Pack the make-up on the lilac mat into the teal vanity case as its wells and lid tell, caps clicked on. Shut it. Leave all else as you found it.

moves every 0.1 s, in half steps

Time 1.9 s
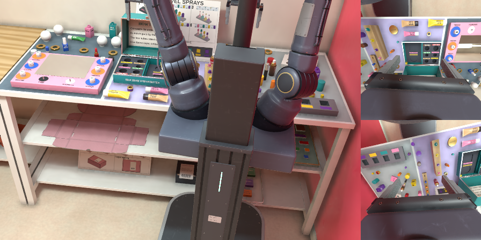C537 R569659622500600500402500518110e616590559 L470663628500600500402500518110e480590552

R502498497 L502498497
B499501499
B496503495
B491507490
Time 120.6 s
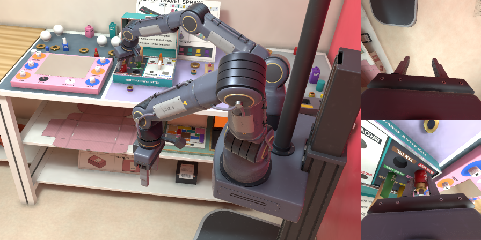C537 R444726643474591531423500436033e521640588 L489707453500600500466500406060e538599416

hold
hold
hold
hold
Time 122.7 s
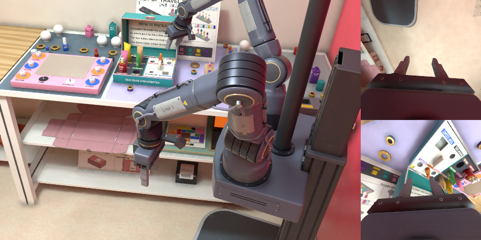C537 R503705659474591532422500438045e561604595 L489707453500600500466500406060e537599416

R630502535500502500500
R632506536500502500500
R628510534500502500500
R627512533
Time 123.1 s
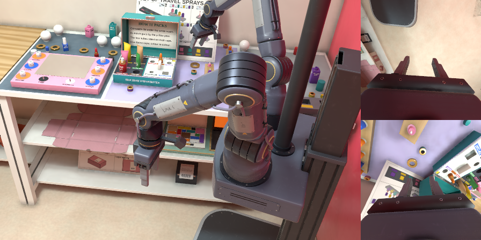C537 R531707667475591532421500439045e578601599 L489707453500600500466500406060e537599416

R626514535500502500500
R629518537
R632522536500502500500
R628520534500502500500
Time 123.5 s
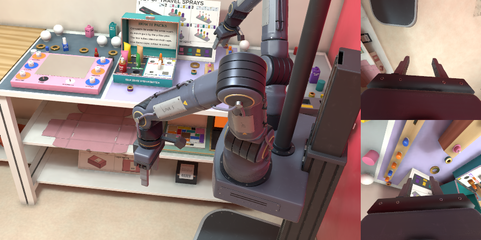C537 R558711675475591533420500440045e591602603 L489707453500600500466500406060e537599416

R628520534501502498500
R631522533501502498500
R629522532500502500500
R630520535500502500500
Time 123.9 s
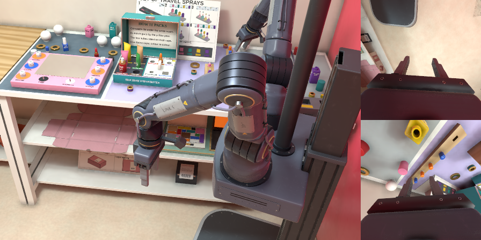C537 R585716682476591533419500441045e602607607 L489707453500600500466500406060e537599416

R628520534
R627520533500502500500
R625520532
R614518530501502498500
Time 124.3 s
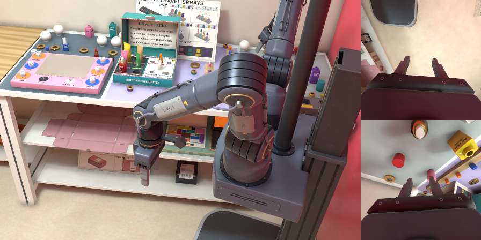C537 R612720689476591533419499442045e612615613 L489707453500600500466500406060e537599416

R590520523
R551524514500502500500
R524522506
R506510502
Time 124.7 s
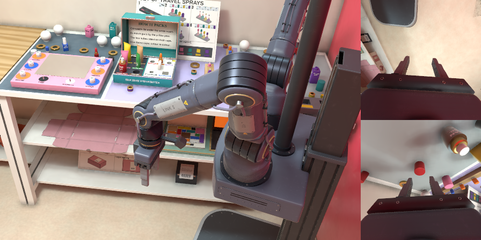C537 R625725693476591533418499443045e618622616 L489707453500600500466500406060e537599416

hold
hold
hold
R501498498
R501502498
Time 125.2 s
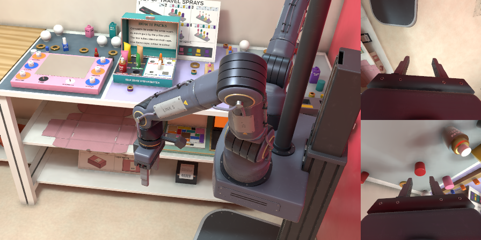C537 R625726693476591533418500443045e618622616 L489707453500600500466500406060e537599416

R500516500501500498500
R499532502
R498540503
R499542502
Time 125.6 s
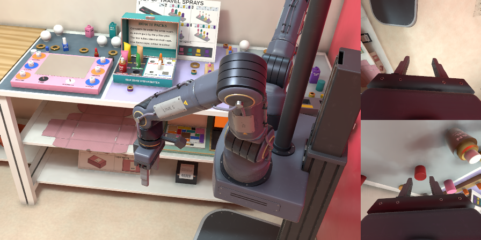C537 R625732694477591533418500443045e619626619 L489707453500600500466500406060e537599416

R499534502
R500528500
R500516500
hold
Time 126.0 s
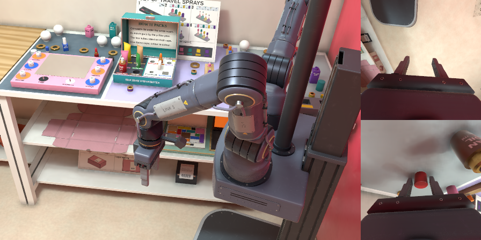C537 R625738694477591534418500443045e620630621 L489707453500600500466500406060e537599416

hold
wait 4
R499496497
hold
hold
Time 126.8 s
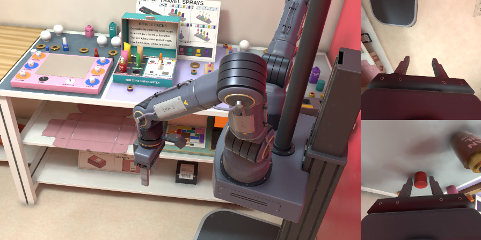C537 R625738694477591534418501443045e620630621 L489707453500600500466500406060e537599416

hold
R500498500500500500460
R500498500500500500460
R499500497500500500460
hold
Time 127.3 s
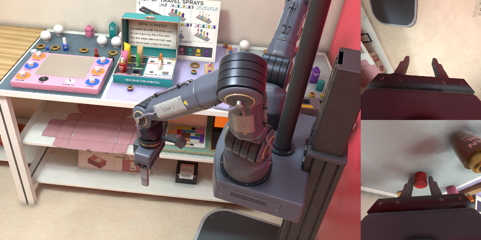C537 R624738694477591533418500443034e620630621 L489707453500600500466500406060e537599416

R501498498500500500460
hold
R498488499
R493470496
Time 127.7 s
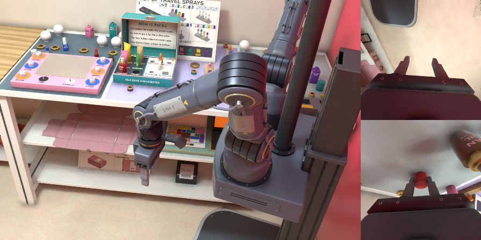C537 R624736694477591533418500443033e620630620 L489707453500600500466500406060e537599416

R469458485
R432460469499500502500
R400464456499498502500
R385466449
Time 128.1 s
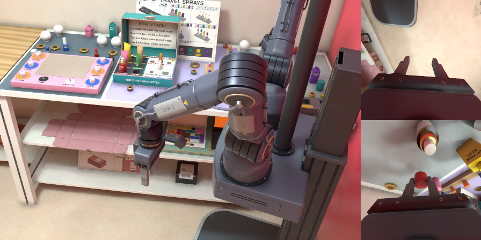C537 R608728687477591533418500442033e614619616 L489707453500600500466500406060e537599416

R376464445500498500500
R378464446500498500500
R379466447
R376464445500498500500
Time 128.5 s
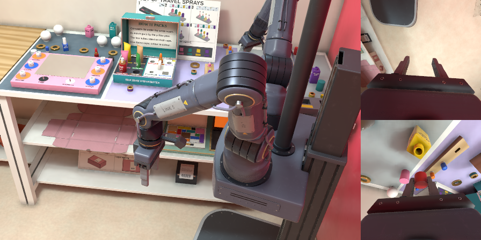C537 R582721676477591533419500442033e602608608 L489707453500600500466500406060e537599416

R380466445
R379466444499498502500
R378466446499496502500
R373464445
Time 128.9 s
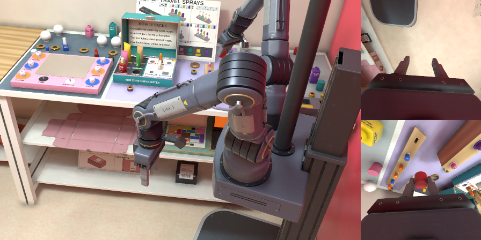C537 R556714665476591532420500440033e591601600 L489707453500600500466500406060e537599416

R373464445
R374466448500498500500
R368470449
R369476459499498502500
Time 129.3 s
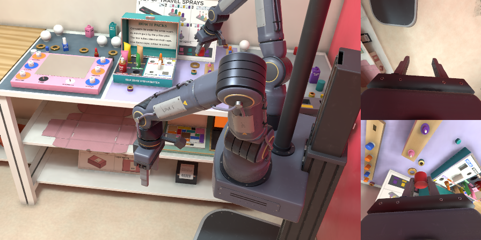C537 R528708654476592532421500439033e577597593 L489707453500600500466500406060e537599416

R363480465
R366486472501498503500
R362490477502496501500e407528477
R362496484
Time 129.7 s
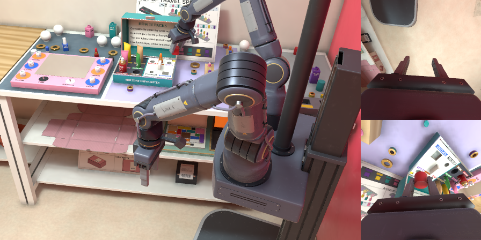C537 R499705649475591532422500438033e559601588 L489707453500600500466500406060e537599416

R360498487
R365498488499498502500
R362498488
R363498489501498503500
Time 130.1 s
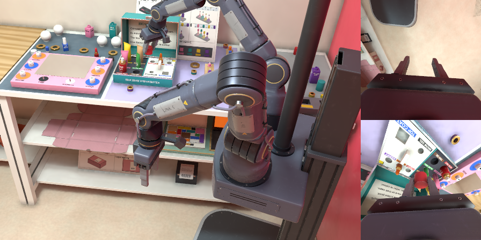C537 R470705647475592531422500437033e540612586 L489707453500600500466500406060e538599416

R367498487502498501500
R375498483502498501500
R404504482501498503500
R441514488501498503500
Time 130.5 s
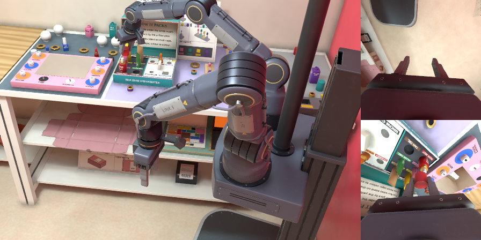C537 R446707643474592531423500436033e526629585 L489707453500600500466500406060e538599416

R473514494
R492508497
R500500500
hold
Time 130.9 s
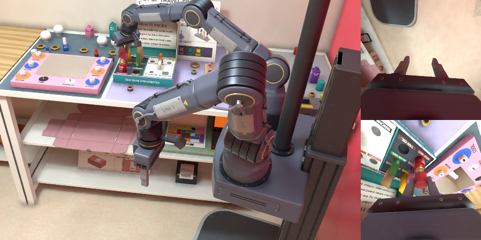C537 R444708643474591531423500436033e523633585 L489707453500600500466500406060e538599416

hold
hold
hold
R503498502
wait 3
R504500501
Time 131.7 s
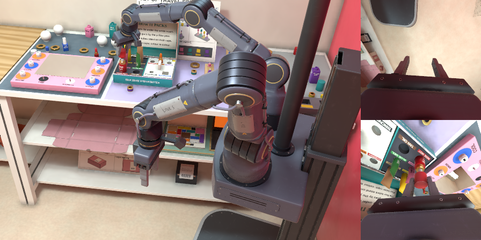C537 R444708643474591531423500436033e523633585 L489707453500600500466500406060e538599416

R504506501
R504510501
R503512499
R503510499
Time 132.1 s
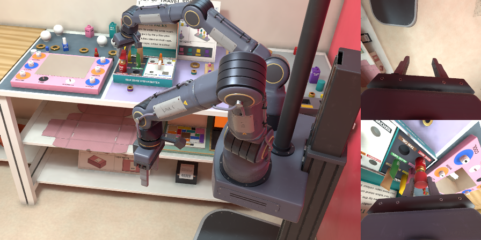C537 R444711643474591531423500436033e523633585 L489707453500600500466500406060e538599416

R503510499
R503510499
R503512499
R503510499
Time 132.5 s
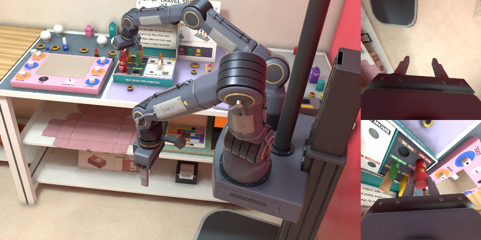C537 R444713643474591531423500436033e523634585 L489707453500600500466500406060e538599416

R503510499
R503510499
R503510499
R503510499
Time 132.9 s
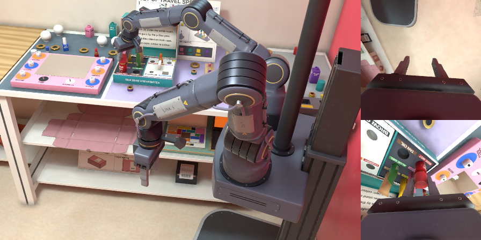C537 R444716643474591531423500436033e522635585 L489707453500600500466500406060e538599416

R502510501
R502508501
R501508498
R501510498
